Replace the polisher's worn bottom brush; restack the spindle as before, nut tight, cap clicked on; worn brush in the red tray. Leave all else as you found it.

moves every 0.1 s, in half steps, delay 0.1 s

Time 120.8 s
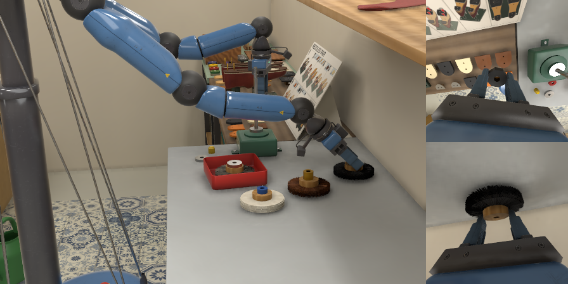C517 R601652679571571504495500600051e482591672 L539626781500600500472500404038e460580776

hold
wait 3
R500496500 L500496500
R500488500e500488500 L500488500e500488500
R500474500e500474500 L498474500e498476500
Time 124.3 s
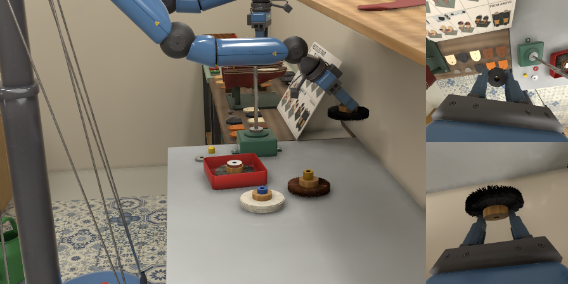C517 R593607686570571509486500599051e472561673 L539587781500600500472500404038e460541776

R426444563500480500500
R428446563500480500500
R428448563500480500500
R429448561500480500500
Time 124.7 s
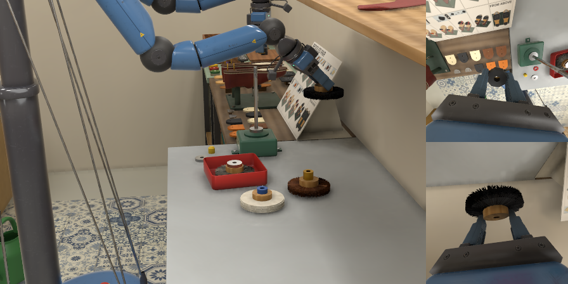C517 R577595700568570520472500596051e459569676 L539587781500600500472500404038e460541776

R428446563500480500500
R426446563502480500500
R427446561502480500500
R426450563500480500500
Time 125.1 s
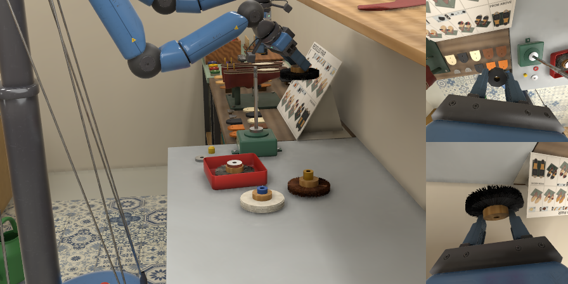C517 R561583714565570530458500591051e451572677 L539587781500600500472500404038e460541776

R424458566500480500500
R421470568500488500500
R419486568
R424496563
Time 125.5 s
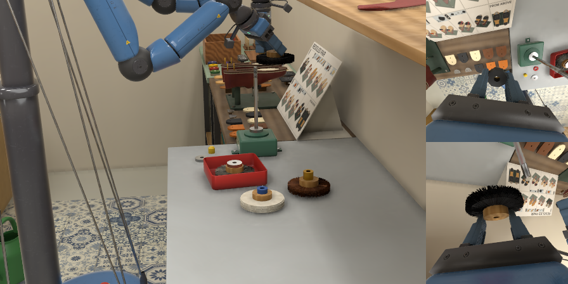C517 R543577729562570535450501586051e443575680 L539587781500600500472500404038e460541776

R434504554
R456514536
R480522517
R495520503
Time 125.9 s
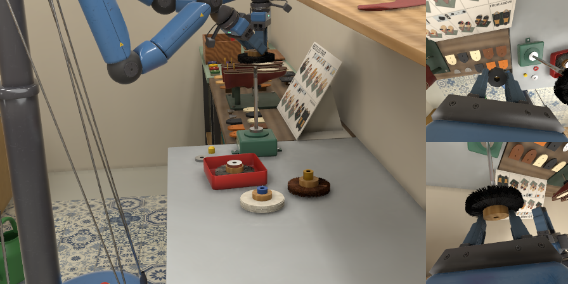C517 R533580738562570535450500586051e437577681 L539587781500600500472500404038e460541776

hold
hold
hold
R498498502500498500500
R498500502
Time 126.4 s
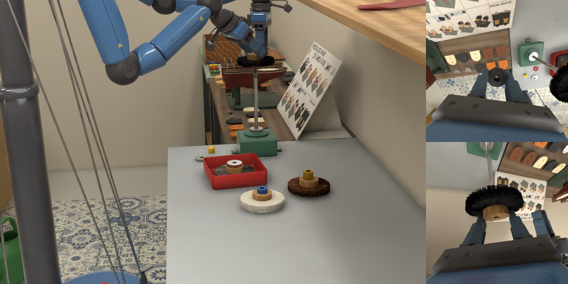C517 R534581738561570536449500586051e437577680 L539587781500600500472500404038e460541776

R498506500
R498510498
R500510498
R500508500
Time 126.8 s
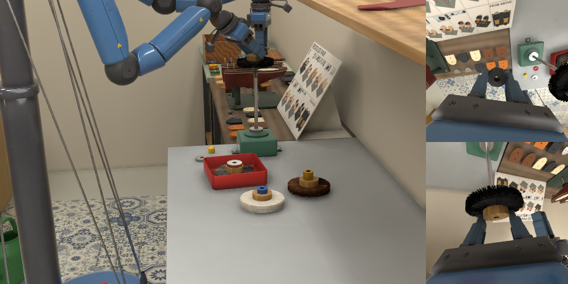C517 R533582738561570536449500586051e436577680 L539587781500600500472500404038e460541776

R498506502
hold
R500500500
hold
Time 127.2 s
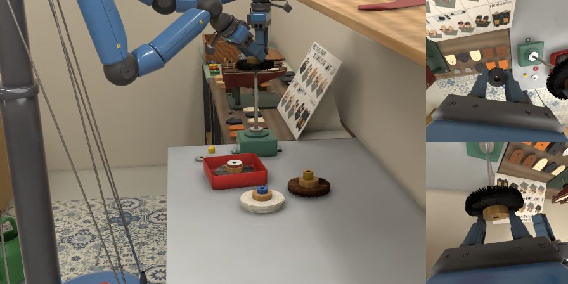C517 R533584738561570536449500586051e435577680 L539587781500600500472500404038e460541776

hold
R500510500
R502524500
R502528500
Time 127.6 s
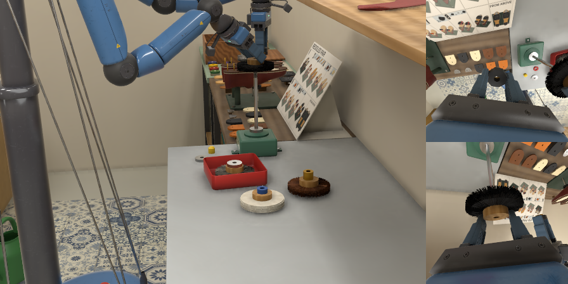C517 R534587738561571536449500586051e435577679 L539587781500600500472500404038e460541776

R502522500
R502518500
R500514500
R498508500
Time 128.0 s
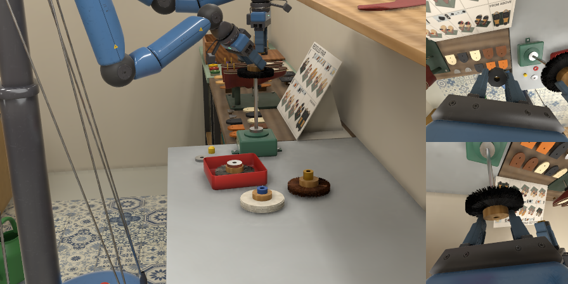C517 R534591738561570536449500586051e433578678 L539587781500600500472500404038e460541776

R496502499
R495500497
R495500497
R496502497
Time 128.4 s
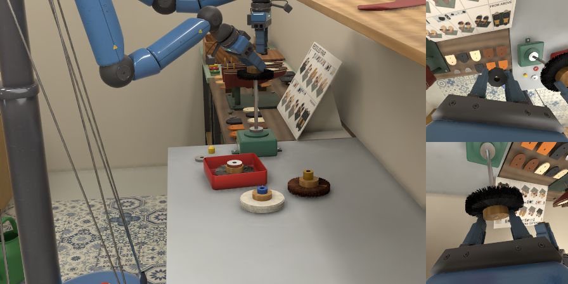C517 R533591738562570536449500586051e432578678 L539587781500600500472500404038e460541776

R498506500
hold
hold
hold
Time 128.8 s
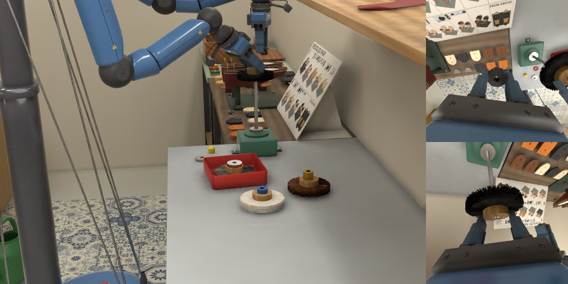C517 R533592738561570536449500586051e432578678 L539587781500600500472500404038e460541776

R500516500
R500538500
R498566500
R498592500
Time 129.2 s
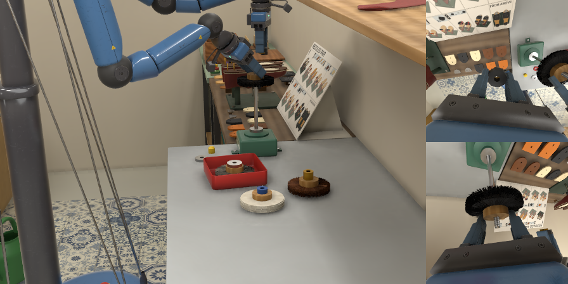C517 R533601738561571536449500586051e431578677 L539587781500600500472500404038e460541776

R500604500
R500604500
R498596500
R498582500
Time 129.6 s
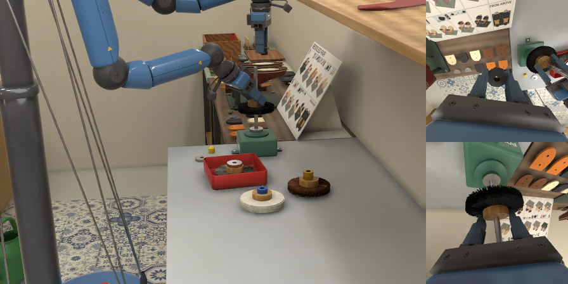C517 R533624738561570536449500586051e429579676 L539587781500600500472500404038e460541776

R498556500
R498530500
R498512500
hold
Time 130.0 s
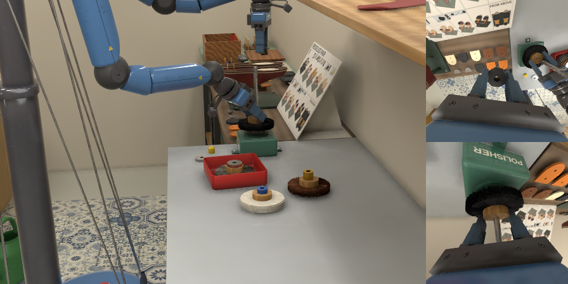C517 R533632738561570536449500586051e429579676 L539587781500600500472500404038e460541776

hold
R500500500500500500517
hold
hold
hold
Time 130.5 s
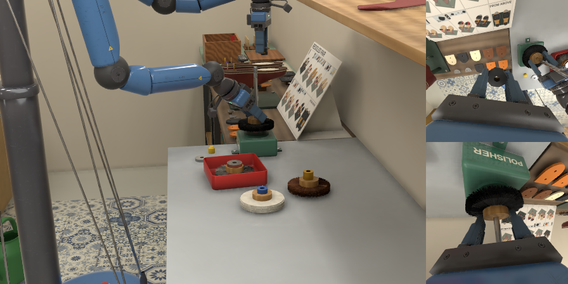C517 R533633738561570536449500586068e429579676 L539587781500600500472500404038e460541776

hold
hold
R493496495
R482492488
R463486479
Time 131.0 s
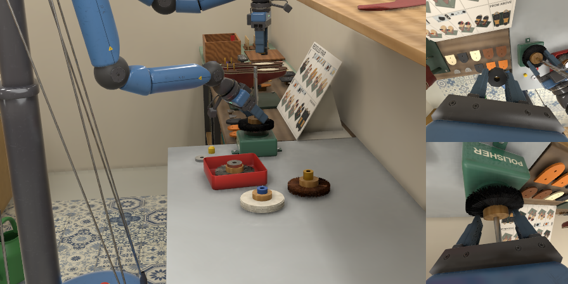C517 R532632737561570536449500586068e427579675 L539587781500600500472500404038e460541776

R444476464
R433478448500504500494
R437488435500508500500
R450504423500514500500
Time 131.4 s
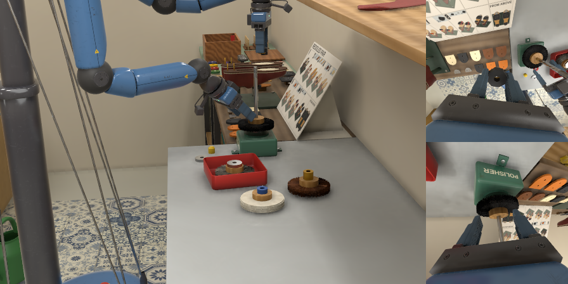C517 R520628728562570535451500587068e413580666 L539587781500600500472500404038e460541776

R464518413500520500500
R471524409500522500500
R472524407500522500500
R470526406498522500500
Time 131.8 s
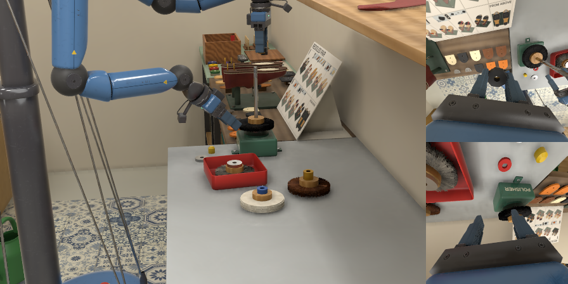C517 R511632709566571526464500593062e399578661 L539587781500600500472500404038e460541776

R470526406498524500500
R469524408500524500500
R471522411500522500500
R476520426500518500500
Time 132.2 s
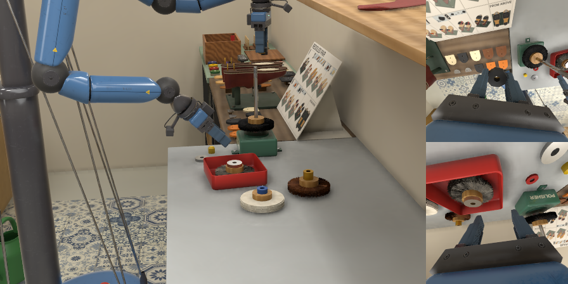C517 R504637688569571514480500598062e387575662 L539587781500600500472500404038e460541776

R483514450498512500500
R491508472498508500500
R498502487
R498500498500500500500
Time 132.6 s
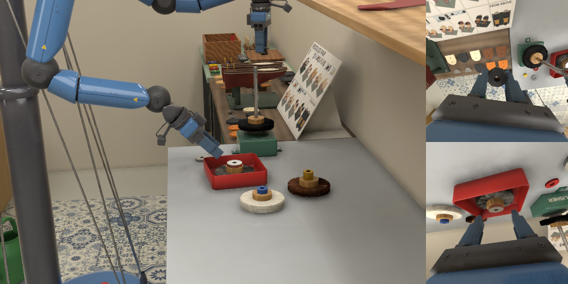C517 R501640678570571508489500599062e384574664 L539587781500600500472500404038e460541776

hold
R500500500
hold
hold
R514508501
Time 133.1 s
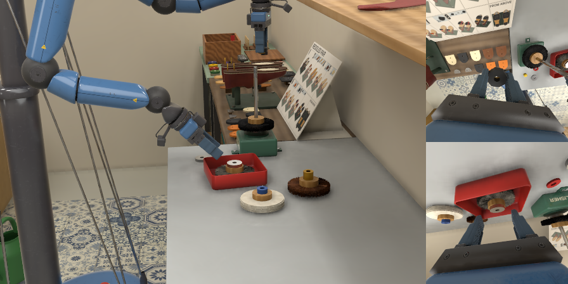C517 R501640678570571508488500599062e384574664 L539587781500600500472500404038e460541776

R530518504
R550526506
R560532508
R547528507
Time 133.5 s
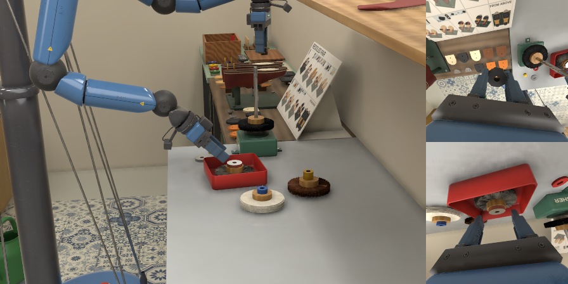C517 R509645679571570508488500599062e395577666 L539587781500600500472500404038e460541776

R528516503
R510506500
R502500500
hold
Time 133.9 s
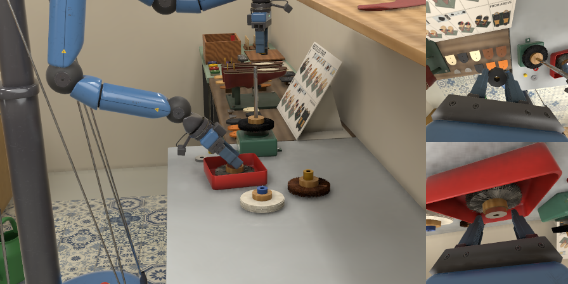C517 R515648680570571508488500599062e399578666 L539587781500600500472500404038e460541776

hold
R500500500500500500460
R500500500500500500460
R500500500500500500460
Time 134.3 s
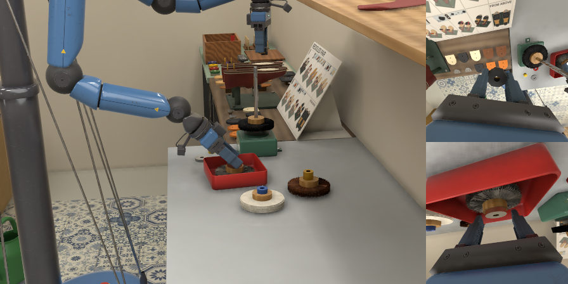C517 R515648680570571508488500599062e399578666 L539587781500600500472500404038e460541776

hold
R498498500500500500460
R498498500500500500490
R500498500500500500490
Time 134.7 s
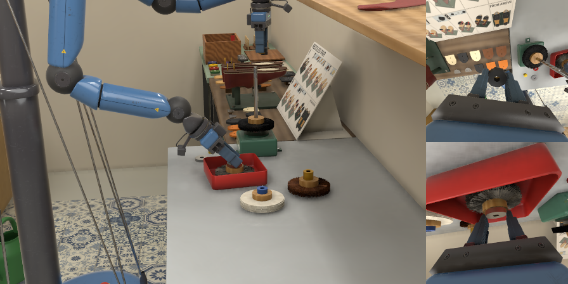C517 R515648680570571508488500599040e399578666 L539587781500600500472500404038e460541776

R500498500500500500490
hold
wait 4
R500484500
R500464502
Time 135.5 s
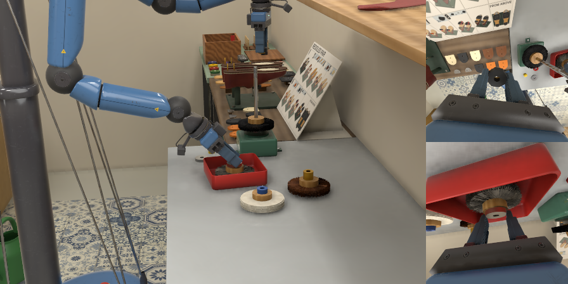C517 R515647680570571508488500599040e399578666 L539587781500600500472500404038e460541776

R502436509
R505412517
R509408534500492500500
R516414552500482500500
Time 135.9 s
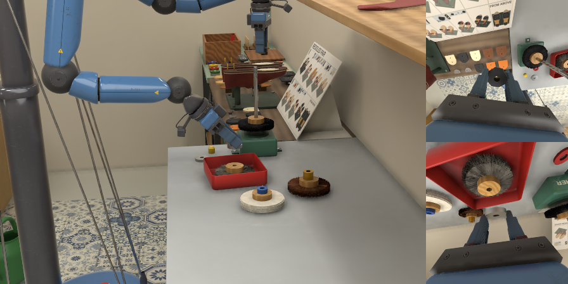C517 R516630684570571510486500599040e397578665 L539587781500600500472500404038e460541776

R522416565500480498500
R521420569500480498500
R523420570500480500500
R521420569500482500500
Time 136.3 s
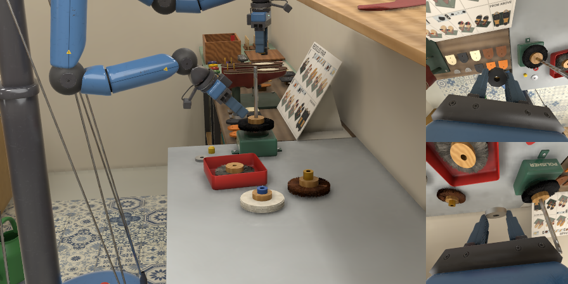C517 R521612699568570520471501596040e404579665 L539587781500600500472500404038e460541776

R521420569502482500500
R521420567502482500500
R521420567500480500500
R521424571500480500500
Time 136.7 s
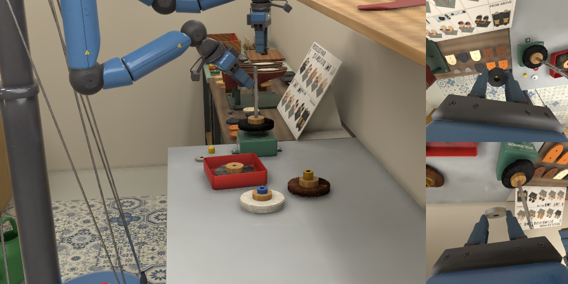C517 R526594714564571530458500591040e418580669 L539587781500600500472500404038e460541776

R524436576500484500500
R525450580500488500500
R525472580500492500500
R523494572
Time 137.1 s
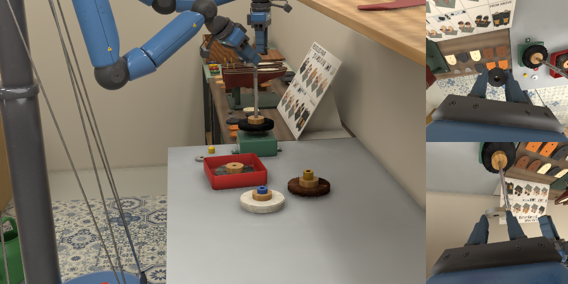C517 R532583732561571535449500586040e433578677 L539587781500600500472500404038e460541776

R513512545
R505520517
R502514502
hold
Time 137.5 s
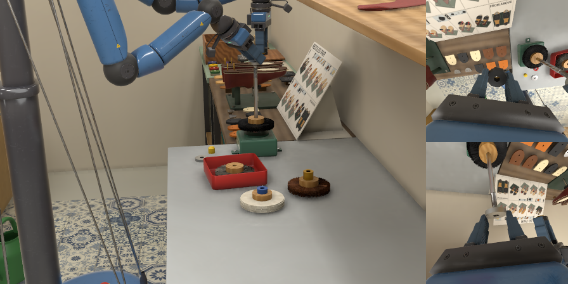C517 R534587738561571536449500586040e435577679 L539587781500600500472500404038e460541776

R498500500
hold
hold
hold
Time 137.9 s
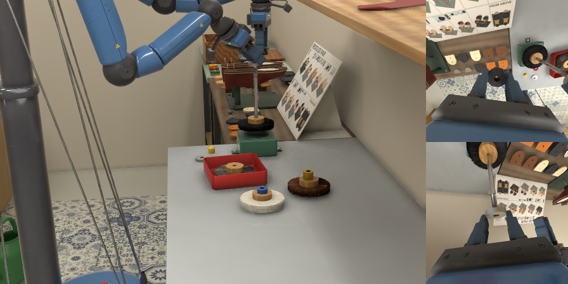C517 R534587738561571536449500586040e435577679 L539587781500600500472500404038e460541776

R498500498
R498504498
R498508498
R498510500
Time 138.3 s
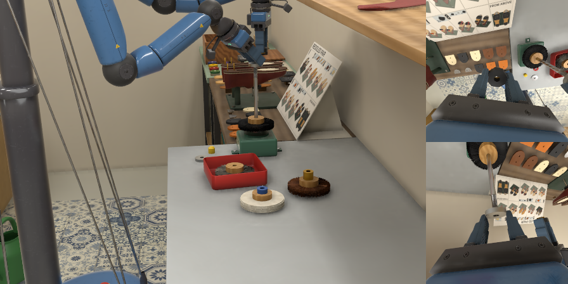C517 R534588738561571536449500586040e434577679 L539587781500600500472500404038e460541776

R500508500
R500506500
R498504500
R498502500
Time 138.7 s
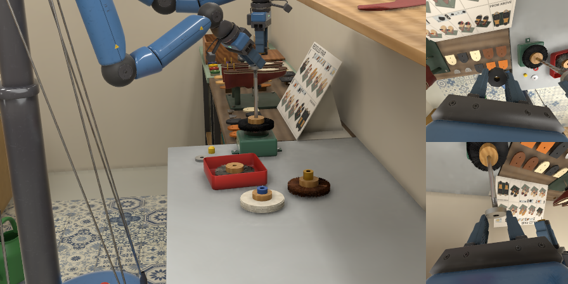C517 R534590738561571536449500586040e434578679 L539587781500600500472500404038e460541776

hold
hold
R500512500
R502524502
R502526502
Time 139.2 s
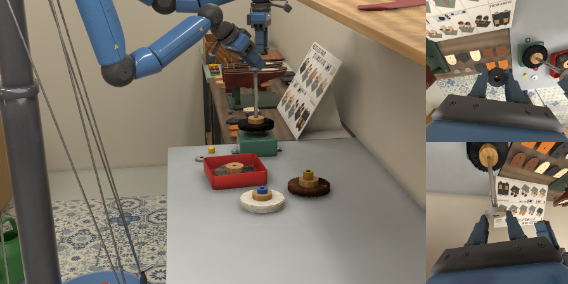C517 R534592738561571536449500586040e433578678 L539587781500600500472500404038e460541776

R502522502
R502518500
R502512500
R498506500
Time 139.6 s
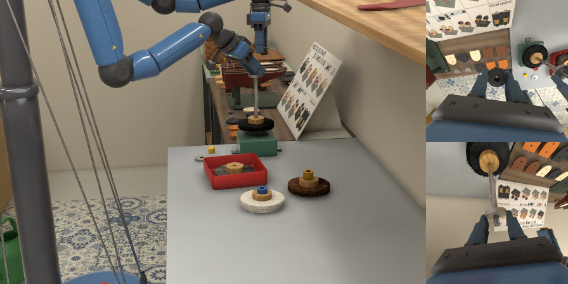C517 R534596738561571536449500586040e432578678 L539587781500600500472500404038e460541776

R496502497
R495504497
R495502497
R496502499
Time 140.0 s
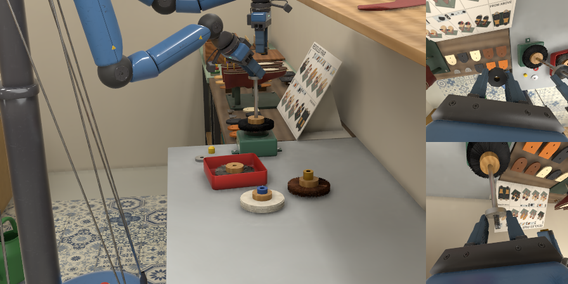C517 R533597738561570536449500586040e431578677 L539587781500600500472500404038e460541776

R498506500
R500504500
hold
hold
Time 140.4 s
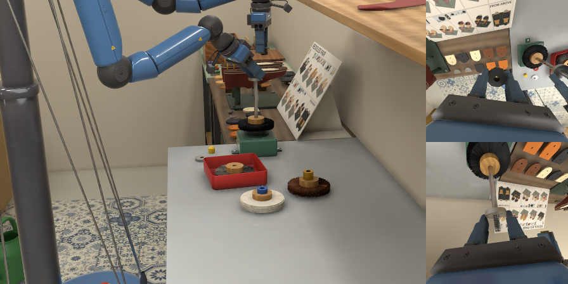C517 R533598738561571536449500586040e431578677 L539587781500600500472500404038e460541776

hold
R498510500
R498528500
R500552500
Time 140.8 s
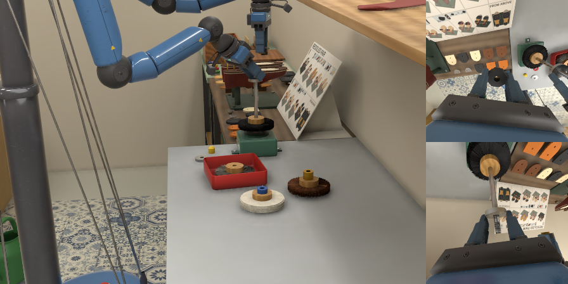C517 R533601738561571536449500586040e431578677 L539587781500600500472500404038e460541776

R500572500
R500584500
R498588500
R498576500
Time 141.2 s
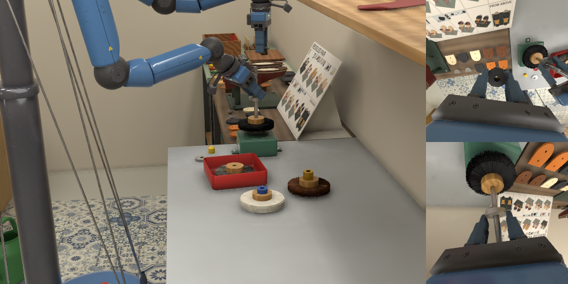C517 R534619738561571536449500586040e429579676 L539587781500600500472500404038e460541776

R498558500
R498538500
R498522498
hold
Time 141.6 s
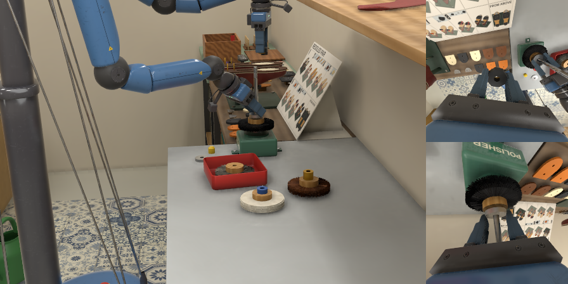C517 R534629738561571536449500586040e429579676 L539587781500600500472500404038e460541776

R500500500
hold
hold
R500500500500500500520
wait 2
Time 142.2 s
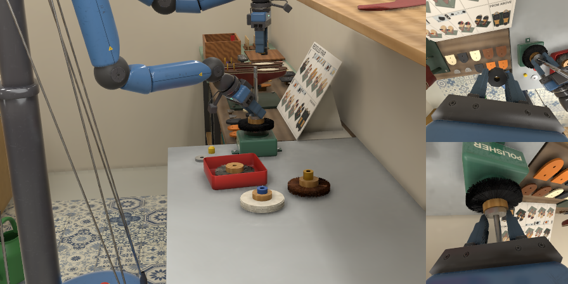C517 R534629738561570536449500586045e429579676 L539587781500600500472500404038e460541776

hold
hold
hold
R493496496
R480492488
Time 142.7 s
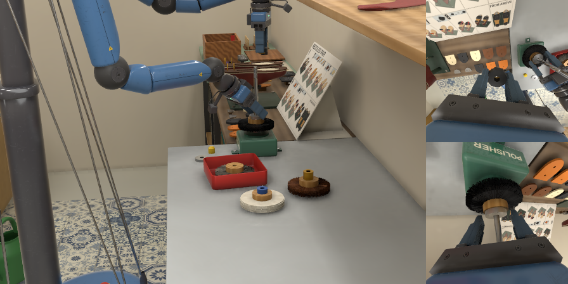C517 R534629738561571536449500586060e429579676 L539587781500600500472500404038e460541776

R460484476
R438474461
R441478448500504500486
R468490437500508500500
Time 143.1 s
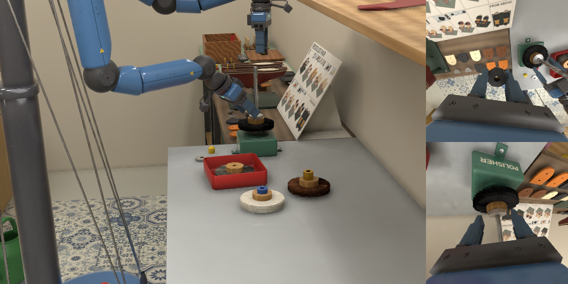C517 R523625731561571536450500586060e417580669 L539587781500600500472500404038e460541776

R502502427500514500500
R529516414500520500500
R543524407500524500500
R546524403500526500500
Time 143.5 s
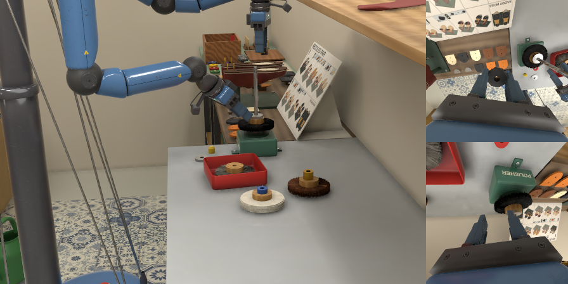C517 R525627713565571528460500592046e413580667 L539587781500600500472500404038e460541776

R546522401500526500500
R544522401498524500500
R544522401498524500500
R544522401500526500500
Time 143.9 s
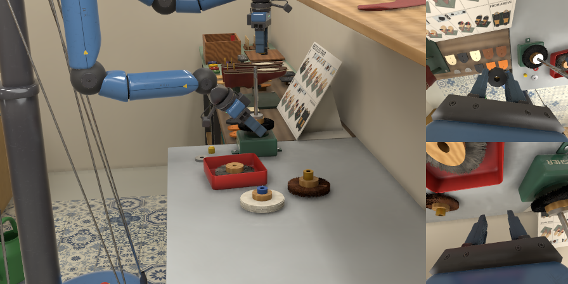C517 R534632692569571516478500598046e417580668 L539587781500600500472500404038e460541776

R544522401500526500500
R544522401498526500500
R544522401498526500500
R543522405498524500500
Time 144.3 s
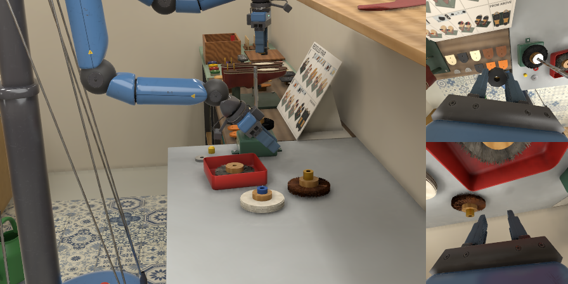C517 R544637669571571502497500600046e425579668 L539587781500600500472500404038e460541776

R536518420500520500500
R526512442500516500500
R512506468
R504500489498504500500
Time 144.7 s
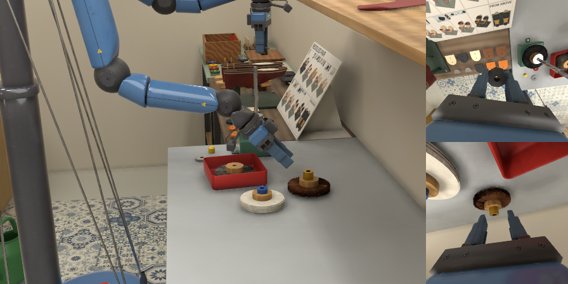C517 R550641654570571493510500599046e432578666 L539587781500600500472500404038e460541776

R500498498
R500498502500500500500
R500500500
hold
